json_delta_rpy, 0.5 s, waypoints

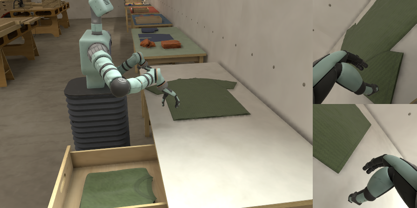R 422 -314 922, -11 -7 -99, 98 -17 -9, 62, tips 13 1 104, 18 76 105, 4 76 105. L 366 203 890, 0 0 -100, -100 -1 0, 47, tips 13 -12 105, 18 -70 106, 4 -74 105. Base. Camera 203 -1633 1594, 9 89 -44, 99 -12 -2

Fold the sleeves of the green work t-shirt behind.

{"right": {"position": {"x": 54.7, "y": 43.8, "z": -68.8}, "rotation": {"roll": 3.6, "pitch": -5.7, "yaw": 8.7}, "grip": 0.51, "thumb": {"thumb_x": 0.5, "thumb_y": 17.0, "thumb_z": -0.8}, "index": {"index_x": 0.0, "index_y": -13.3, "index_z": -0.5}, "middle": {"middle_x": 0.0, "middle_y": -6.9, "middle_z": -0.5}}, "left": {"position": {"x": -13.6, "y": 19.1, "z": -42.7}, "rotation": {"roll": 0.1, "pitch": 0.1, "yaw": 0.0}, "grip": 0.56, "thumb": {"thumb_x": -0.5, "thumb_y": -2.3, "thumb_z": -0.7}, "index": {"index_x": 0.0, "index_y": 2.4, "index_z": -0.7}, "middle": {"middle_x": 0.0, "middle_y": 2.7, "middle_z": 0.0}}, "base": {"forward": 0.0, "left": -0.1, "turn_left": 0.0}}
